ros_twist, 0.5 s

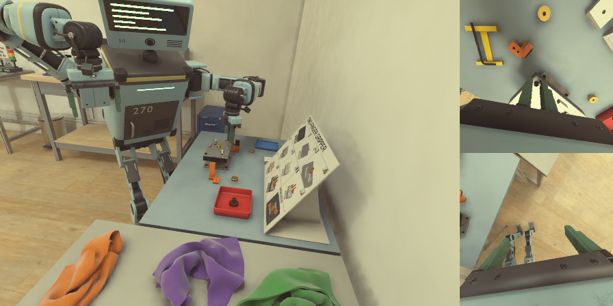R 407 -288 293, 0 0 -100, 0 -100 0, 110. L 425 239 92, 0 0 -100, 96 -29 0, 16. Base. Camera 1218 -417 531, -69 57 -45, 61 79 7

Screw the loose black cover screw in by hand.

right_twist: {linear: {x: 0.000, y: 0.000, z: 0.000}, angular: {x: 0.00, y: 0.00, z: 0.00}}
right_gripper: {position: 0.110}
left_twist: {linear: {x: 0.000, y: 0.000, z: 0.000}, angular: {x: 0.00, y: 0.00, z: 0.69}}
left_gripper: {position: 0.016}
cmd_vel: {linear: {x: 0.000, y: 0.000}, angular: {z: 0.000}}
